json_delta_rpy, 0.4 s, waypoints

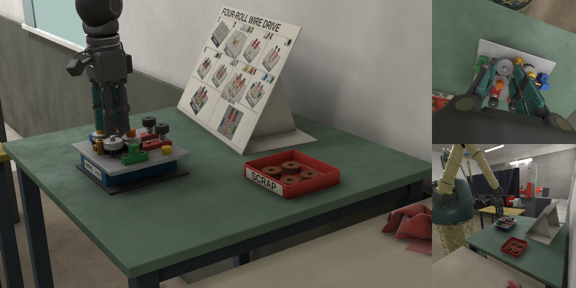R 588 -116 985, 0 0 -100, 34 94 0, 33. Base. Camera -262 -1078 1379, 73 60 -34, 62 -78 -5

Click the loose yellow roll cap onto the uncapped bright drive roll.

{"arm": {"position": {"x": 38.1, "y": -45.8, "z": 21.4}, "rotation": {"roll": 0.0, "pitch": 0.0, "yaw": -0.5}}, "base": {"forward": 0.2, "left": 0.0, "turn_left": 0.0}}
